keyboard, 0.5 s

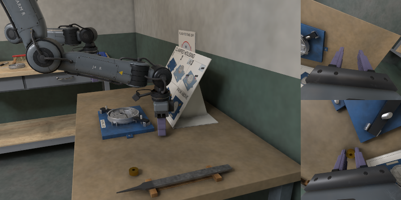R 24 410 810, 1 100 0, -1 0 100, 27. L -293 290 1169, 0 100 0, -39 0 92, 44. Base. Camera 431, -2 34 94, 100 5 0

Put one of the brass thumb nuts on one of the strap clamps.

R> a27 r48 w22 e1 x27
